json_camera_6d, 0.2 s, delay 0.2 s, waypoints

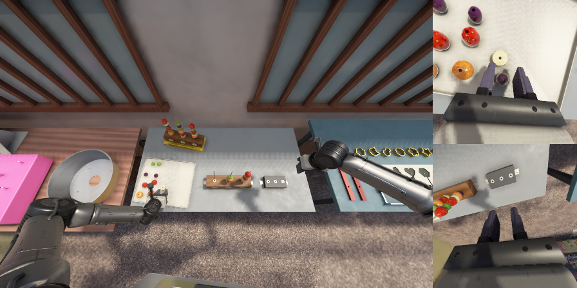R 381 110 637, 0 43 90, 99 9 -4, 24. L -317 289 853, 2 -23 97, 100 1 -1, 36. Base. Head 6 64. Camera 940, 0 -43 -90
{"right": {"position": [0.381, 0.110, 0.637], "rotation": [0.100, -0.897, 0.431, 0.995, 0.090, -0.044], "gripper": 0.024}, "left": {"position": [-0.317, 0.289, 0.853], "rotation": [0.011, -0.974, -0.227, 1.000, 0.014, -0.012], "gripper": 0.036}, "base": [0.000, 0.000, 0.000], "head": [0.101, 1.122]}

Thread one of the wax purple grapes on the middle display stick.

{"right": {"position": [0.380, 0.110, 0.637], "rotation": [0.105, -0.899, 0.426, 0.994, 0.095, -0.044], "gripper": 0.024}, "left": {"position": [-0.317, 0.296, 0.870], "rotation": [0.011, -0.974, -0.226, 1.000, 0.014, -0.011], "gripper": 0.036}, "base": [0.000, 0.000, 0.000], "head": [0.102, 1.122]}
